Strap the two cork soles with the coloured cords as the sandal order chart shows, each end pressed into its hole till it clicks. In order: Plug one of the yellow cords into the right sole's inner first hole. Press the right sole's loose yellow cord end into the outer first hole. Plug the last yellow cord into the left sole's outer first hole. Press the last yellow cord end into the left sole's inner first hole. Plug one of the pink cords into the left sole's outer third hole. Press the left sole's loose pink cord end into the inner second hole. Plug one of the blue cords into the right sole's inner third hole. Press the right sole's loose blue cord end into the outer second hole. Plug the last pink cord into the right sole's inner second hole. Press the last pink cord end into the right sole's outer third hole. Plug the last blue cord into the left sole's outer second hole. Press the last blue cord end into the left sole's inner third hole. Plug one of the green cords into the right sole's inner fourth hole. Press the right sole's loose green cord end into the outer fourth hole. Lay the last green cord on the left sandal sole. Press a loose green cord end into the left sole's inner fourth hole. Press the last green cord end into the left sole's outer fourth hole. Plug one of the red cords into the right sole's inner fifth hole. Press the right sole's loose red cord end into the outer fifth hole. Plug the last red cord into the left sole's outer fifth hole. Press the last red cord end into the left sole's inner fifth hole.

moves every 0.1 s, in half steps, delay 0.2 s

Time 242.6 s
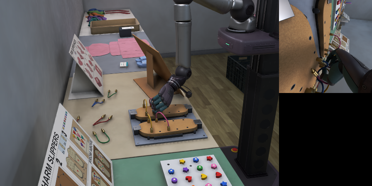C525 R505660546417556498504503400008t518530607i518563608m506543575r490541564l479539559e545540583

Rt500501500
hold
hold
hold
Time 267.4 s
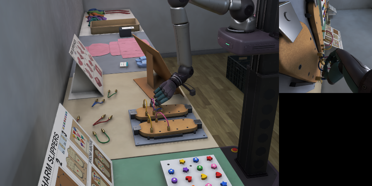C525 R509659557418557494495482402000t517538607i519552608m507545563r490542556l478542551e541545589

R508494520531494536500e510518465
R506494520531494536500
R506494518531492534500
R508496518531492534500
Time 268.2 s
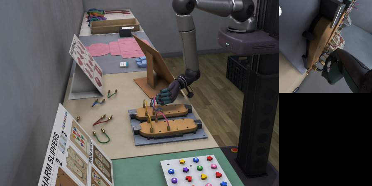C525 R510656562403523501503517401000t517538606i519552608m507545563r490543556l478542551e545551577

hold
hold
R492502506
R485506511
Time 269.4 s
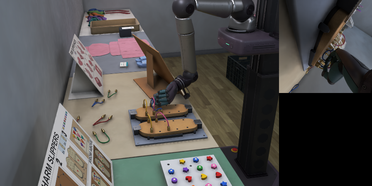C525 R507658564402521501503519402000t517538606i519552608m507545563r490543556l478542551e544553578

R501500502
R503502503
R507502504
R513498505
R518494504498500500500
R519494504497500497500
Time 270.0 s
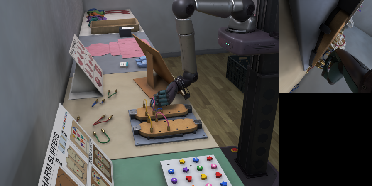C525 R507659565402521501503519402000t517538606i519552608m507545563r490543556l478542551e544553578

R519496506493502494500
R517500506492502492500
R515502507490504491500
R513504505490504491500
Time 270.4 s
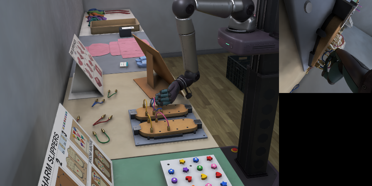C525 R510658565403523501503516401000t517538607i519552608m507545563r490543556l478542551e544553578

R511504505490502491500
R507504504492502492500
R503504503
hold
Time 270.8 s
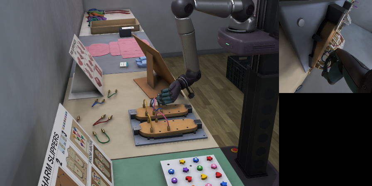C525 R512658566404528501502510401000t517538606i519552608m507545563r490543556l478542551e543553580

R501504502498500500500
hold
hold
hold
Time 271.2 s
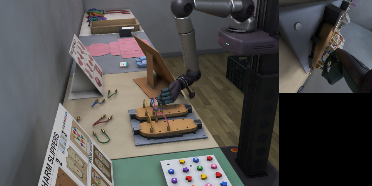C525 R512659566404529501501509400000t517538606i519552608m507545563r490543556l478542551e543553580

R503500505492504492500t503519487i504482486
R503500507483506486500t503520487i504481486
R501502506483506486500
R501504504
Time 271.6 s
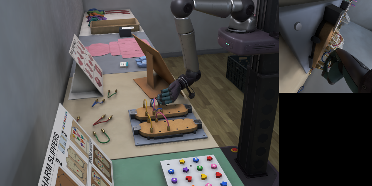C525 R511659566405531501500506400000t517538607i519552608m507545563r490543556l478542551e542552582

R503506503t503520486i504481485
R503508503
R505510503
R505510505
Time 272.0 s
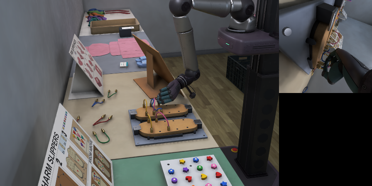C525 R511659566407536501499500400000t517538607i519552608m507545563r490543556l478542551e541552584

R505512505
R505512505
R505514503
R505516503
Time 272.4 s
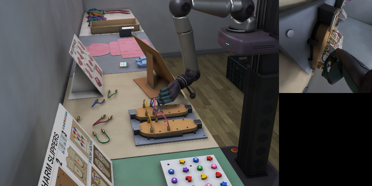C525 R511660566407536501499499400000t517539607i519552608m507545563r490543556l478542551e541553584

hold
hold
hold
R503504503t503518488i504483487m500500501r500500501l500500501
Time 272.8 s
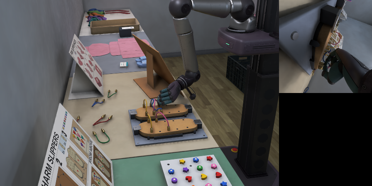C525 R512661566407536501499499400000t517538607i519552608m507545563r490543556l478542551e541554584

R503500503t502510493i502492493m500499505r500499502l500500503
R506498501t500495500i499508499m500499509r500498505l500499505
R510498502t500489500i498514500m500499506r500498508l501498504
R522498501t500487501i498514500l501499503
R526490502t500491501m499500502r500499505
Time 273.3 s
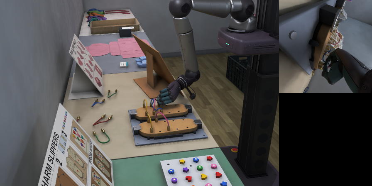C525 R511660566407536501498500400000t517538606i519554607m507544568r490542558l478541553e541553584

R525460506t500498500i500502500m499500504r500500502l500500502
R516424510r500500502e510426510
R507386512r500500501l500500502e520382519
R505364513501500502500i500499500
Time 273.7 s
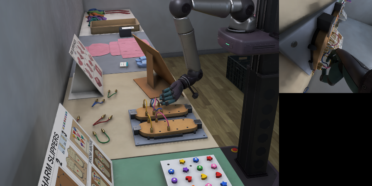C525 R515659566407536501499500400014t517527607i517567607m506543572r490540565l478540557e542552583

R503352513
R504348511l501499501
R503348507500500500500
R501348504
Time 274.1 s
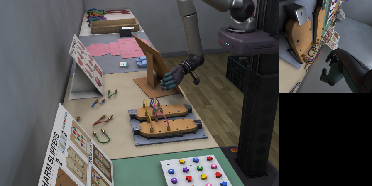C525 R516635568407535501499501400012t517528606i517566608m506543574r490540566l478540558e550524587

R500348500
R499348496
R500348490498500500500
R499356487
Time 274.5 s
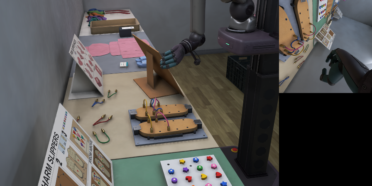C525 R516609568407536501499501400012t517528606i517566608m506543574r490540566l479539559e570497596

R500396490
R501444496
hold
hold
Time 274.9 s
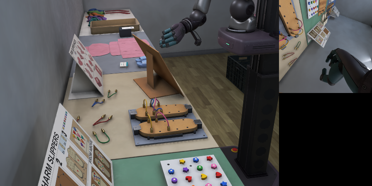C525 R516588566407536501499500400012t517528606i517566608m506543574r490540566l479539559e592483605

hold
hold
B503500500
B513500500
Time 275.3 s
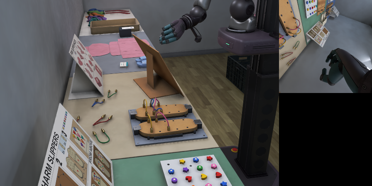C525 R516587566407536501499500400012t517528606i517566608m506543574r490540566l479539559e592483605

B528500500
B542499500
B552499500
B558499500
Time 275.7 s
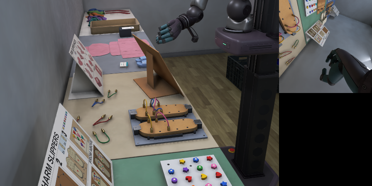C525 R509586565407535501499500400012t517528606i517566608m506543574r490540566l479539559e587483604

B560500500
B557500500
B551499500
B541499500
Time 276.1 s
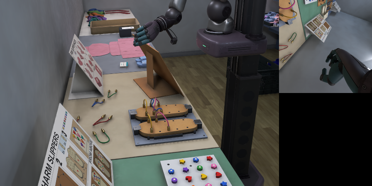C525 R481587562407536501499500400012t517528606i517566608m506543574r490540566l479539559e558483601

B529499500
B514500500
hold
hold
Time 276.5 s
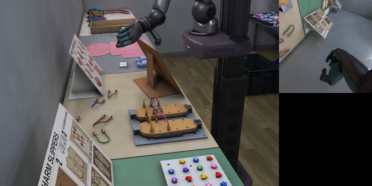C525 R467587560407536501499500400012t517528606i517566608m506543574r490540566l479539559e545483599

hold
hold
hold
hold
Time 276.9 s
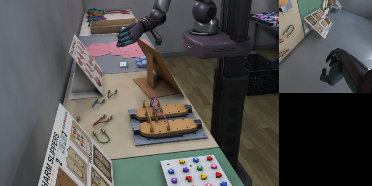C525 R469587560407536501499500400012t517528606i517566608m506543574r490540566l479539559e545483599

hold
R509492506521498499500
R510492510542494495500
R499508522559490493500
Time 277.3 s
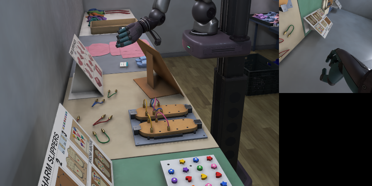C525 R468587561407536502499502400012t517528606i517566608m506543574r490540566l479539559e546483599

R482532535566488489500
R463558545567486485500
R452572548568484481500
R449582552567482478500
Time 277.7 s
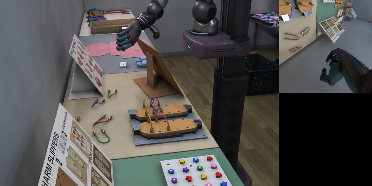C525 R466591565408539509507537408012t517528606i517566608m506543574r490540566l479539559e551481600

R447588551566480474500
R449590550562480471500
R449588550559478466500
R452584548556478464500e376562582
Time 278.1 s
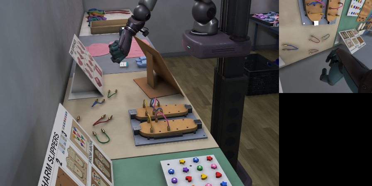C525 R457606573413547515524567430012t517528606i517566608m506543574r490540566l479539559e538486598

R454580547550478462500e377574587
R460580542547478457500
R464582539546478453500
R467584537543478448500
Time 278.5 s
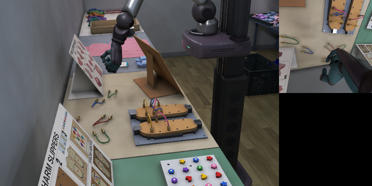C525 R450619580421557521544577454012t517528606i517566608m506543574r490540566l479539559e522494608

R469584538542478444500
R472582534538478441500
R476582533536480441500
R481582528533482438500
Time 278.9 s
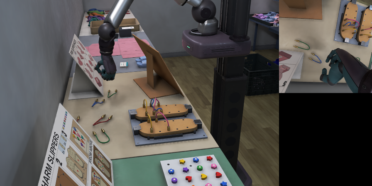C525 R444636587440575529574565484012t517528606i517566608m506543574r490540566l479539559e500516613

R486584525529484437500
R495584523525486436500
R504580519522488441500
R507556512516492458500
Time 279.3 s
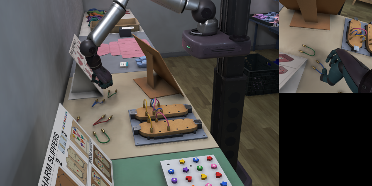C525 R442651592467586538594535502012t517528606i517566608m506543574r490540566l479539559e489542607

hold
hold
R501500502500500500500
hold
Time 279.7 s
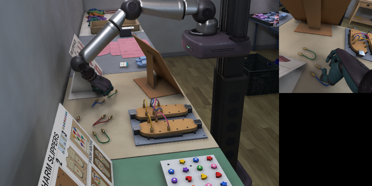C525 R443658594482589543598517507012t517528606i517566608m506543574r490540566l479539559e487557602

hold
R500528516500504500500
R499554533500508500500
R501574541500508500500
R500572537
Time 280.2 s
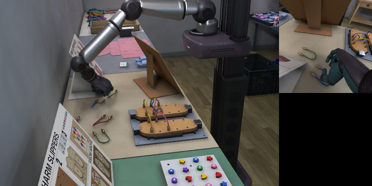C525 R443660595482589543598517506012t517528606i517566608m506543574r490540566l479539559e487561602

R502560525
R503546515
R502532509
R503522505
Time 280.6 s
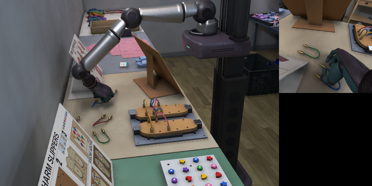C525 R443671600484589543599517503012t517528606i517566608m506543574r490540566l479539559e486568603

hold
R501508502
Rt500505500i500497501
hold
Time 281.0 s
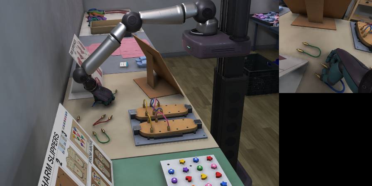C525 R443675601484589543599517503012t517528606i518565606m506543574r490540566l479539559e487572603

hold
Rt500502500i500497502
Rt500502500i500497501
Ri500497501
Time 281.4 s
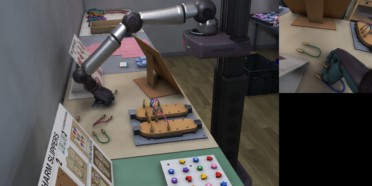C525 R443675601484589543599516503006t517532606i518563606m506543574r490540566l479539559e487573603

Rt500502500i500496501
Rt500503500
Ri500496501
Rt501501498i500499499
